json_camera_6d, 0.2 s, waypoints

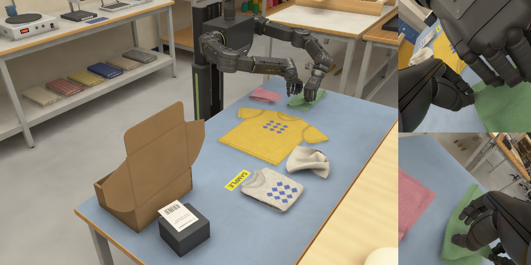R 471 -201 1789, 2 84 54, 65 -43 63, 27, tips 13 19 104, 18 59 106, 3 58 105, -11 58 102, -24 59 92. L 539 -166 1738, 3 84 54, 64 -43 63, 0, tips 12 -30 105, 17 -42 105, 3 -41 106, -11 -38 102, -23 -40 92. Base. Camera 882, -4 -84 -55
{"right": {"position": [0.471, -0.201, 1.789], "rotation": [-0.763, -0.332, 0.554, 0.645, -0.425, 0.634], "gripper": 0.027, "thumb": [0.013, 0.019, 0.104], "index": [0.018, 0.059, 0.106], "middle": [0.003, 0.058, 0.105], "ring": [-0.011, 0.058, 0.102], "little": [-0.024, 0.059, 0.092]}, "left": {"position": [0.539, -0.166, 1.738], "rotation": [-0.764, -0.332, 0.554, 0.645, -0.426, 0.634], "gripper": 0.000, "thumb": [0.012, -0.030, 0.105], "index": [0.017, -0.042, 0.105], "middle": [0.003, -0.041, 0.106], "ring": [-0.011, -0.038, 0.102], "little": [-0.023, -0.040, 0.092]}, "base": [0.000, 0.000, 0.000]}

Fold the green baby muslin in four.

{"right": {"position": [0.467, -0.192, 1.787], "rotation": [-0.763, -0.324, 0.559, 0.645, -0.441, 0.625], "gripper": 0.035, "thumb": [0.013, 0.016, 0.104], "index": [0.017, 0.063, 0.105], "middle": [0.004, 0.064, 0.105], "ring": [-0.011, 0.064, 0.102], "little": [-0.023, 0.065, 0.091]}, "left": {"position": [0.531, -0.151, 1.738], "rotation": [-0.764, -0.325, 0.558, 0.644, -0.441, 0.625], "gripper": 0.000, "thumb": [0.014, -0.051, 0.096], "index": [0.017, -0.030, 0.100], "middle": [0.004, -0.034, 0.103], "ring": [-0.011, -0.038, 0.102], "little": [-0.023, -0.040, 0.092]}, "base": [0.000, 0.000, 0.000]}
